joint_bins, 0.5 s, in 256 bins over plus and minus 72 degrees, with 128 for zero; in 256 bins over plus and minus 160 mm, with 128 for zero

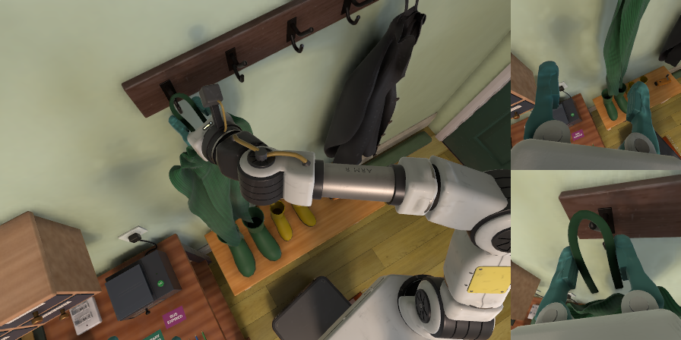R joints 44 26 86 89 -94 42 -108, 633 -26 1645, 96 4 -29, 5 -100 3, 35. L joints 118 78 137 125 143 -54 -34, 396 245 1600, 75 -49 -44, -65 -69 -33, 72. Torso joints 990. Camera 328 48 2100, 31 -19 -93, -65 -75 -7

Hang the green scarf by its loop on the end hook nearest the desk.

115 133 112 121 133 125 122 90 128 128 128 128 128 128 128 255 128
